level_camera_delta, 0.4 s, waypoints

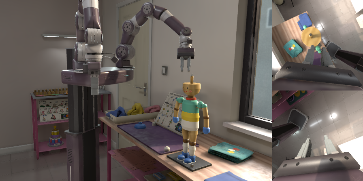R -172 159 1013, 0 100 0, 19 0 -98, 45. L 278 87 1376, -5 91 -41, -99 1 15, 25. Base. Camera 606, 0 15 99, 100 -1 0

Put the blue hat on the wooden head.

R500500501 L446580631501499500521 B500500500
